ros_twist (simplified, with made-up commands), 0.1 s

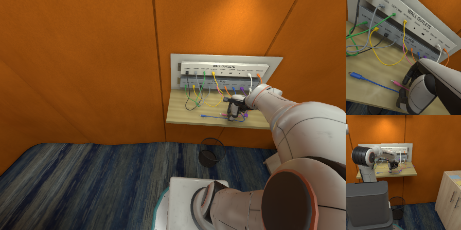R 506 -146 898, 3 4 -100, 97 -24 2, 4, tips 24 48 155, 25 86 157, 9 62 105, -14 57 94, -30 56 85. Base. Camera 19 161 1418, 67 4 -74, 7 -100 0

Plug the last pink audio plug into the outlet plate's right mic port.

twist: {linear: {x: 0.015, y: -0.025, z: -0.004}, angular: {x: 0.00, y: 0.00, z: 0.00}}
gripper: {position: 0.004}
thumb: {thumb_x: 0.000, thumb_y: 0.000, thumb_z: 0.000}
index: {index_x: 0.000, index_y: 0.000, index_z: 0.000}
middle: {middle_x: 0.000, middle_y: 0.000, middle_z: 0.000}
ring: {ring_x: 0.000, ring_y: 0.000, ring_z: 0.000}
little: {little_x: 0.000, little_y: 0.000, little_z: 0.000}
cmd_vel: {linear: {x: 0.000, y: 0.000}, angular: {z: 0.00}}
